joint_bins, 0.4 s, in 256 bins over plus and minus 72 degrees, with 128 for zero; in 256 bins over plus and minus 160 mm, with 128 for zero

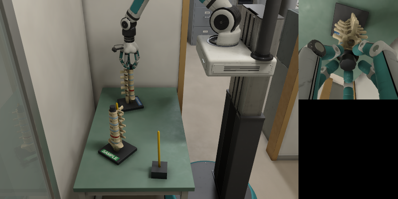R joints 30 44 103 1 33 80, 520 -261 1015, 1 0 -100, -35 -94 0, 36, tips 0 -26 147, 25 -8 147, 15 21 146, -15 21 146, -24 -8 147. Torso joints 888. Base. Camera 396 1250 1679, 1 -86 -51, -100 -1 0

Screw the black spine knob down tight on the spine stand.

128 128 128 128 128 48 58 128 128 128 128 128 128 128 128 128 128 128 128 128 128 128 128 128 128 128
